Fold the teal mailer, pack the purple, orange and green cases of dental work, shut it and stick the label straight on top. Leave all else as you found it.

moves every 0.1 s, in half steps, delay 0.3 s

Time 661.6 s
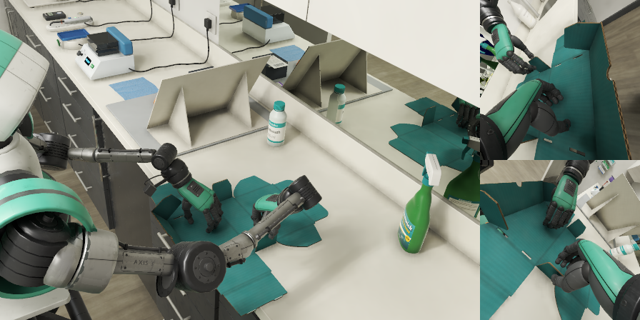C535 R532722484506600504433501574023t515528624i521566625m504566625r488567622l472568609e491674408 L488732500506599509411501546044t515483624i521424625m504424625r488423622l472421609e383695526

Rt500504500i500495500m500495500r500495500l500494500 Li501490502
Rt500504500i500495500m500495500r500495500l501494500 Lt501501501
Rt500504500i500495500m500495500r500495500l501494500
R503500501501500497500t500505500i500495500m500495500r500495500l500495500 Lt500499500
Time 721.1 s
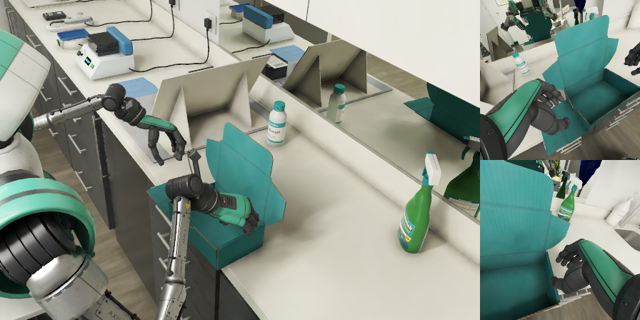C535 R510702471506594535599492506032t515523625i521570625m504570626r488571622l473573610e475698377 L465694524524590464412505453036t515479624i521428625m504427625r487427622l472425609e352684534

R496500508498484497500t500494500i500506500m500506500r499506500l500506500 L487510509498482489500e458450509
R492502520493464493500i500506500e517484486 L475520520495462479500e431454491
R491502526489454491500 L466526521495454475500e426444488
R493500525488452489500 L464526518494452473500e442442489
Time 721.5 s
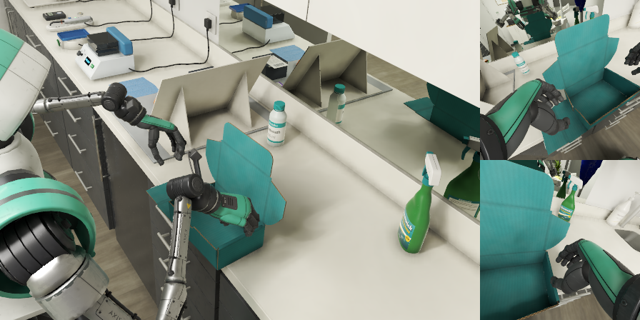C535 R511703471506594534599492506032t515523625i521570625m504570626r488571622l473573610e475698377 L465694524524590464412505454036t515479624i521428625m504427625r487427622l472425609e349671541

R491504526488450489500 L465528512491452472500e449496472
R492504527489448491500 L465530512491452472500
R493502529489448491500 L462530519494448473500
R492502527488448489500 L459532521494446473500
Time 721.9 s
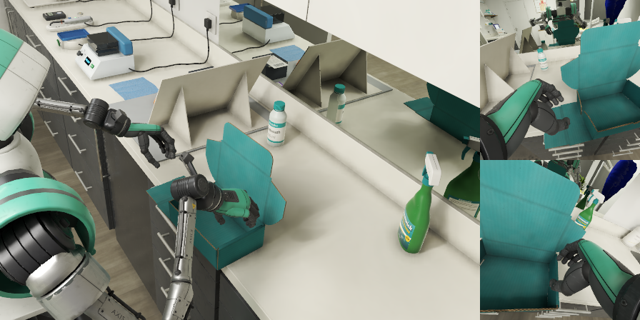C535 R509703476502596528592487537043t515518625i521576625m504576626r487577622l473578610e479694375 L459699529550582472433516428036t515479624i521428625m504427625r487427622l472425609e335659539

R491506526489448488500 L458534517492446471500e470610358
R491510526490448490500 L460536513491446472500e485592350
R493512525489450491500 L464538510492446474500e502580344
R493516522489450491500 L466538507494448473500e518564342
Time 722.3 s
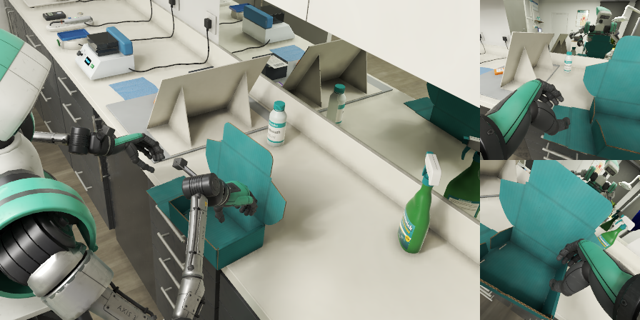C535 R507704482500598519570486570043t515518625i521576625m504576626r487577622l473578610e484690375 L452704533572568490467522408036t515479624i521428625m504427625r487427622l472425609e324680519

R494522519489448491500 L467542501492448471500e531548348
R493522515488448489500 L469542494492448471500e541534368
R495524511488448489500 L474544486494454477500e534518416
R497526507489450491500 L479544480495464482500e520508465
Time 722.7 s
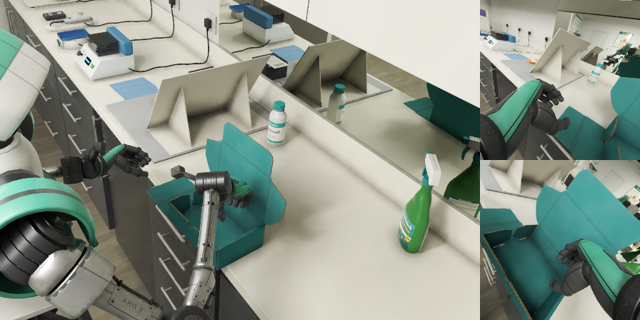C535 R505707487502599510537489592043t515518625i521576625m504576626r487577622l473578610e487686378 L444712536584552518509519402036t515479624i521428625m504427625r487427622l472425609e323696487

R498542504492460491500 L487530485497478488500e510504490
R498570501494474495500 L494514495499492496500
R500582500496488498500
R500578500
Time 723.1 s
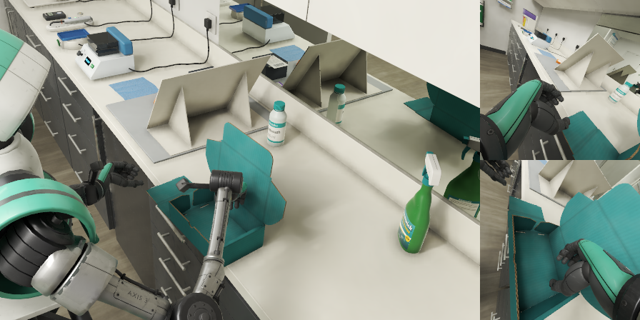C535 R504713489508600503498497600043t515518625i521576625m504576626r487577622l473578610e490682382 L438720534581539543543509410036t515479624i521428625m504427625r487427622l472425609e329701468

R500558500
R499536498
R500522500
R500518500
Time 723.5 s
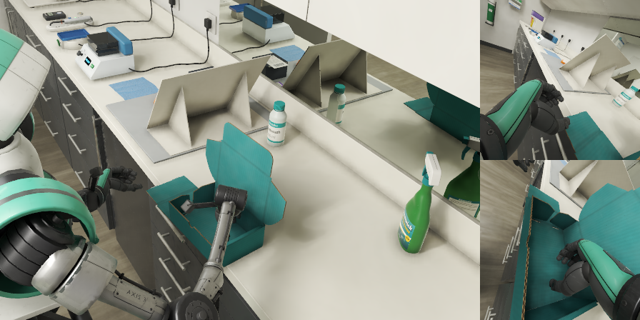C535 R504729489510600501486501599043t515518625i521576625m504576626r487577622l473578610e488686383 L438722533581537546547508412036t515479624i521428625m504427625r487427622l472425609e329701468

R501520497
R501522497i500502501
hold
R501524497t501501500i500503501
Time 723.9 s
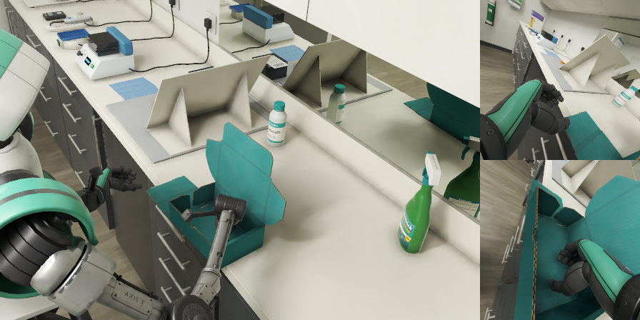C535 R504733489510599502486500599043t515517624i521575625m504576626r487577622l473578610e487687383 L437722533581537546547508412036t515479624i521428625m504427625r487427622l472425609e329701468

hold
Ri501504501
Rt502502500i501505501
hold
Ri501506501
Rt502503500
hold
Ri500506501 L506502505
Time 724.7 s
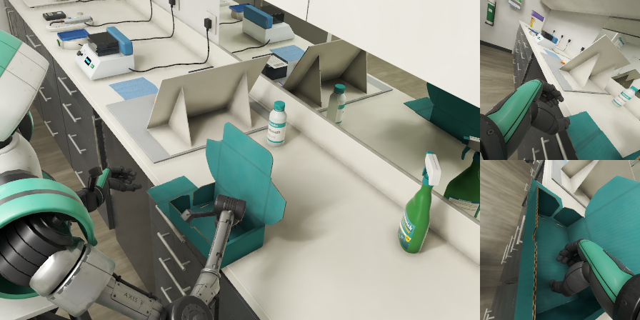C535 R504733489510599502486499599044t515517624i521574625m504576626r487577622l473578610e486687383 L437722533581537546547508412036t515479624i521428625m504427625r487427622l472425609e329701468

Ri500507501
hold
hold
Rt502503501 L503528501499500498500
Ri501508501 L504554499498500497500
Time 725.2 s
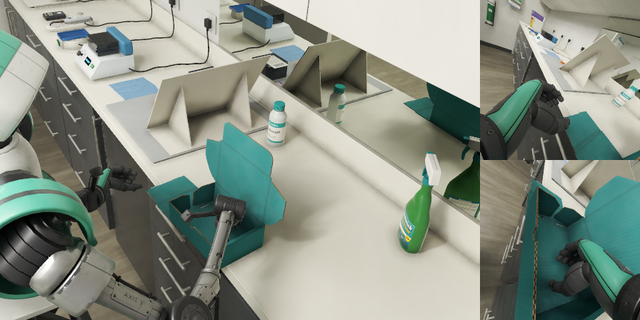C535 R504733489510599502486499599043t515517624i521575625m504576626r487577622l473578610e486687383 L438722534581537546547508412036t515479624i521428625m504427625r487427622l472425609e330702468

L506562498495500496500
Rt503503500 L510560500495500496500
L521552513495500496500
Ri500508501 L534538525495500496500e530522533
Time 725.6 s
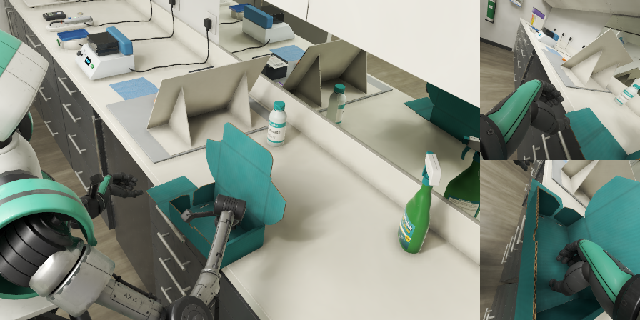C535 R504733489510599502486500599043t515518625i521575625m504576626r487577622l473578610e487687383 L438730533581536546547506412036t515479624i521428625m504427625r487427622l472425609e331702468

Rt502502500 L541520532495500496500e534522540
R500524500498500501500 L541504535496500498500e530518537
L525480526496500501500e514508524
Ri500509501 L508460512492500503500t500501500i500499500m500499500r500499500l500499500e497500509
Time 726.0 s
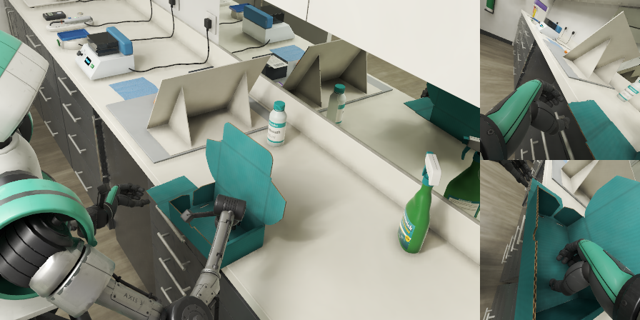C535 R504733489510599502486500599043t515518625i521576625m504576626r487577622l473578610e487687383 L443739536583535544547501412036t515479624i521428625m504427625r487427622l472425609e336705471

L504440502489500505500
Rt503502500 L509430499486502505500t501502500i500498500m500498500r500498500l500498500
L519428496483512507500
L530432491484522509500t502503500i500498500m500498500r500498500l500498500e500500539
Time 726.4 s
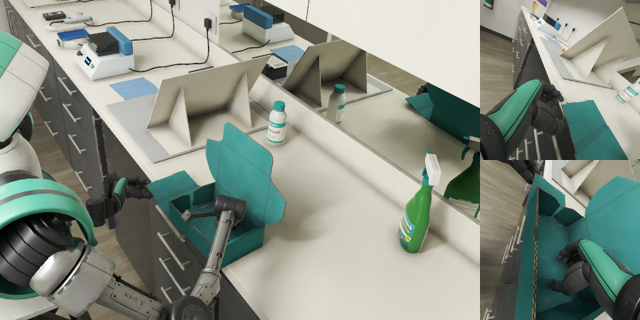C535 R504733489510599502486499599043t515518625i521575625m504576626r487577622l473578610e487687383 L447733540582537543547497412038t514480624i521427625m504427625r487426622l472424609e339707476

L541436486484524509500e514504549
Rt503501500 L550442481484522509500t503502500i500498500m500498500e534512542
L558452482486522507500r500499500l500499500e550516541
L562464484487520506500t502503501r500499500l500498500e562518538
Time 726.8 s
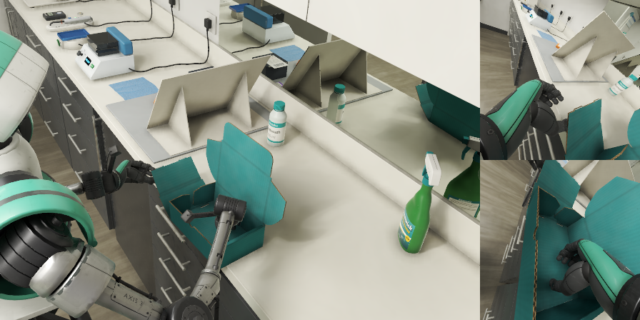C535 R504733489510599502486499599043t515518624i521576626m504576626r487577622l473578610e487688383 L451718537584545529538490408042t513482624i521425625m504425626r487424622l472422609e339707479

Rt503501500i501510500 L562474484488508508500i500499500r500499500e578520522
L560482481488496508500t501503500i500499500m500499500r500499500e588518505
L552488477487482506500r500499500e591512498
L539492476491472504500e582506500
